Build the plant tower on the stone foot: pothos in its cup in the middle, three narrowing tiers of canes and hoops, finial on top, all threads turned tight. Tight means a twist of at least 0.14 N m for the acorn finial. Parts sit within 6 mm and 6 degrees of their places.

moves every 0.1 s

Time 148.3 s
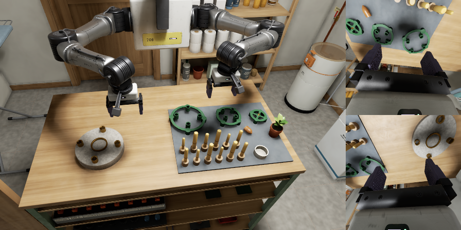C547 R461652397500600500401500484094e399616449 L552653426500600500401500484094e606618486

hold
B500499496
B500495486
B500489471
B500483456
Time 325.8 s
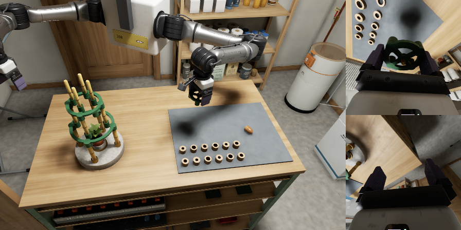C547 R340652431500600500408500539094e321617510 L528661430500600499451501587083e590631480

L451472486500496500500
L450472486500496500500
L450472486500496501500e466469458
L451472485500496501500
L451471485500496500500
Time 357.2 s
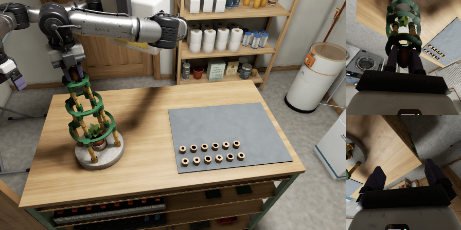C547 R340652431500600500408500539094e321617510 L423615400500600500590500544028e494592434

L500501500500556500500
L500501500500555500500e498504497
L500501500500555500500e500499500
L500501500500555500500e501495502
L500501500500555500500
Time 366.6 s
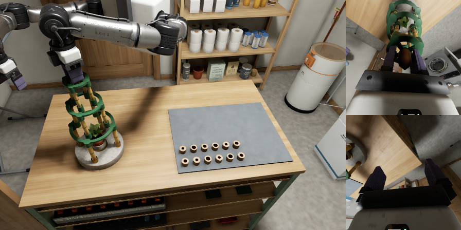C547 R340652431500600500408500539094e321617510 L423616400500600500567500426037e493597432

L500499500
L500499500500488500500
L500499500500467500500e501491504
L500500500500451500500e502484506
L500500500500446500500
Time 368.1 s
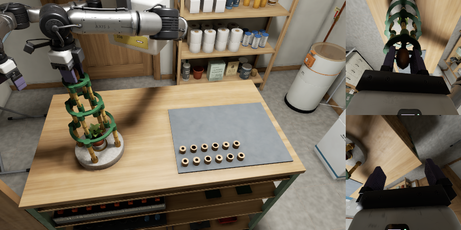C547 R340652431500600500408500539094e321617510 L423616400500600500506500600037e494586437

L500499500500445500500e499490506
L500500500500445500500
L500500500500445500500
L500500500500446500500e499490506
L500500500500446500500
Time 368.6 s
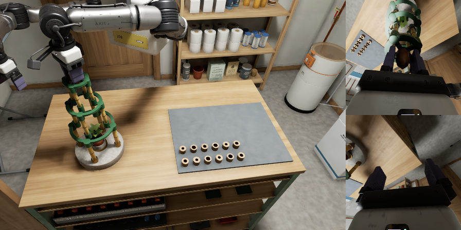C547 R340652431500600500408500539094e321617510 L423616400500600500420500561037e494582439

L500499500500445500500
L500501500500445500500
L500500500500445500500
L500500500500446500500
L500499500499445500500e497490508
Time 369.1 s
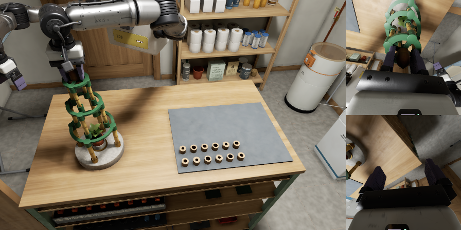C547 R340652431500600500408500539094e321617510 L423616400500600500405500468037e493579442

L500500500499445500500
L500500501500445500500
L501500500500446500500e500498501
L500499500500446500500
L500500500500457500500
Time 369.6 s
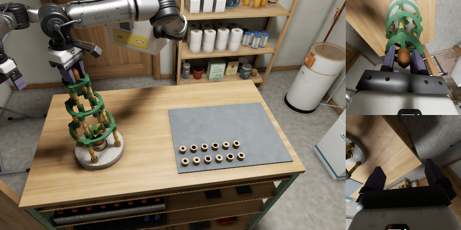C547 R340652431500600500408500539094e321617510 L423616400500600500473500404037e492576444

L500500500500477500500
L500500500
hold
L500500500500501500494
hold
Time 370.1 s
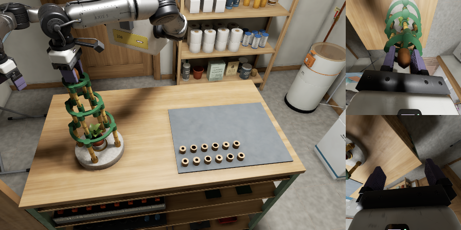C547 R340652431500600500408500539094e321617510 L423616400500600500493500400037e491575445

hold
L500500500500500500494
L500500500500500500494
L500500500500500500494
hold
L500500500500500500494
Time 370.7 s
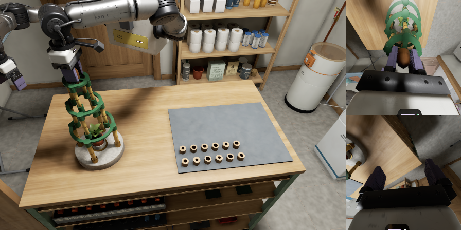C547 R340652431500600500408500539094e321617510 L423616400501600500493500400028e491575444

L500500500500512500500
L500500500500532500500
L500500500500548500500
L500501500500554500500e504509493
L500501500500555500500
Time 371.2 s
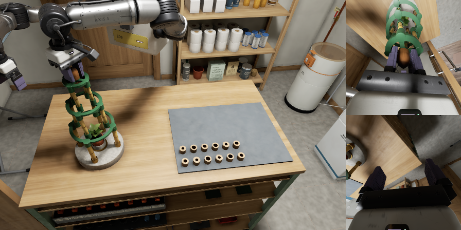C547 R340652431500600500408500539094e321617510 L423616400500600500440500420028e493578442

L500501500500556500500
L500501500501555500500e502509494
L500501500501555500500
L500501500500555500500
L500501500500555500500e501508495
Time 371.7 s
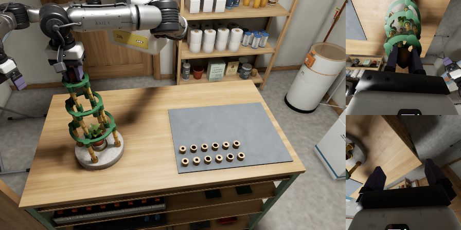C547 R340652431500600500408500539094e321617510 L423616400500600500400500506028e494583439

L500501500500555500500
L499501500500555500500
L500501500500555499500e500507497
L500501500500555499500
L500501501500555500500
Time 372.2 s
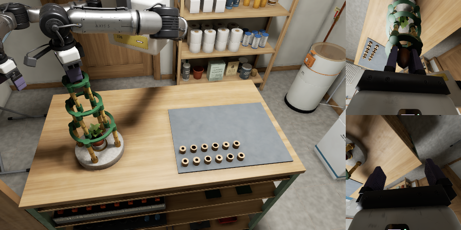C547 R340652431500600500408500539094e321617510 L423616400500600500449500586028e494587437

L500501500500555500500e500507496
L500501500500555500500
L500501500500555499500
L500501500500555499500e499506497
L500501500500555500500
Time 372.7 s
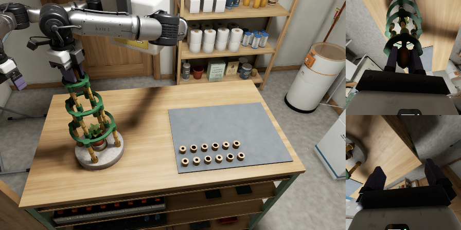C547 R340652431500600500408500539094e321617510 L423616400500600500543500590028e494591435

L500501500500556500500
L500501500500555500500e500505498
L500501500500555499500
L500501501500555499500
L500501500500555500500e499506497
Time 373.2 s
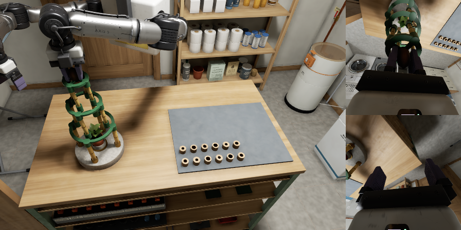C547 R340652431500600500408500539094e321617510 L423616400500600500599500514028e494594433

L500501500500555500500
L500501500500555500500
L500501501500555500500e499504498
L500501500500544499500
L500501500500523499500
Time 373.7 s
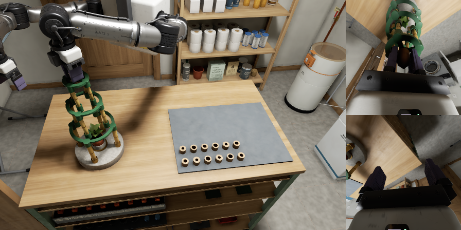C547 R340652431500600500408500539094e321617510 L423616400500600499571500430028e493596432

hold
hold
L500501500500500500510
L500501500500500500509
hold
hold
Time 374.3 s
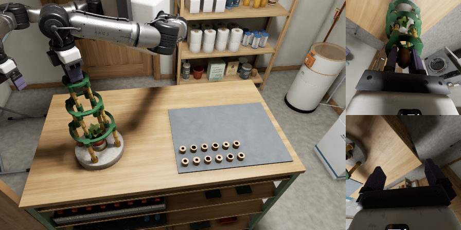C547 R340652431500600500408500539094e321617510 L423616400500600500567499426034e493596432

hold
hold
L500499500500496500500
L500499500500477500500
L500500500500456500500e503488505
